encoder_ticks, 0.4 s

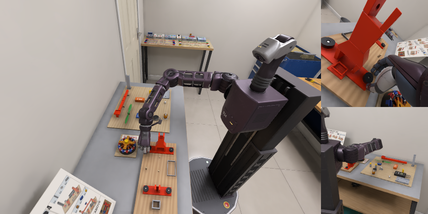R joints 87 30 -112 82 117 -35 -43, 531 -22 891, 0 0 -100, 21 98 0, 28, tips 12 18 105, 20 59 105, 5 58 105, -8 33 56, -17 33 50. Torso joints 684. Base. Camera 575 438 1614, -17 -73 -66, -98 19 4
3041,2384,777,2976,3382,1645,1563,28,12,18,105,20,59,105,5,58,105,-8,33,56,-17,33,50,684,0,0,2048

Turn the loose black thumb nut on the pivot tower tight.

3070,2419,736,3080,3323,1695,1645,28,13,20,105,19,59,105,5,59,106,-8,33,55,-17,33,51,684,0,0,2048
